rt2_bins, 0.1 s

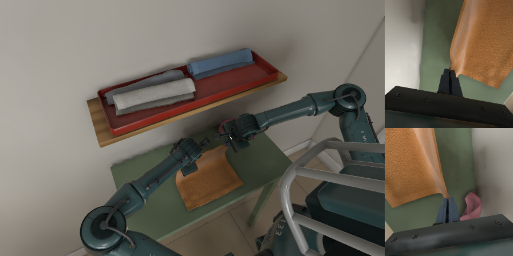R 497 -52 113, 41 0 -91, 91 1 41, 3. L 494 157 111, 41 1 -91, -91 0 -41, 3. Base. Camera 53 316 836, 60 -29 -75, -44 -90 -1

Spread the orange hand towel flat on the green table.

0 136 128 120 129 130 128 247 136 129 120 128 129 128 247 128 128 128
